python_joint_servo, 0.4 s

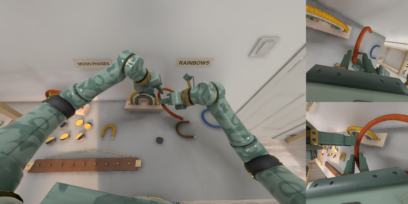R joints 46 19 -39 112 -151 89 1, 498 14 187, 29 72 -63, 58 -66 -48, 14. L joints 70 28 -56 107 -149 100 50, 531 46 208, 33 -42 -85, 17 -86 49, 34. Torso joints 299. Base. Camera 160 12 553, 67 10 -74, 15 -99 0
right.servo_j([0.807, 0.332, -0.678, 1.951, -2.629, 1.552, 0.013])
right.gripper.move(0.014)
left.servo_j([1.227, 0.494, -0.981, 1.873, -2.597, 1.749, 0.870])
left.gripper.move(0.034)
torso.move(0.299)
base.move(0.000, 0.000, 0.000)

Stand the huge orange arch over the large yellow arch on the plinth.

right.servo_j([0.806, 0.332, -0.678, 1.950, -2.629, 1.551, 0.012])
right.gripper.move(0.000)
left.servo_j([1.232, 0.488, -1.046, 1.838, -2.596, 1.668, 0.915])
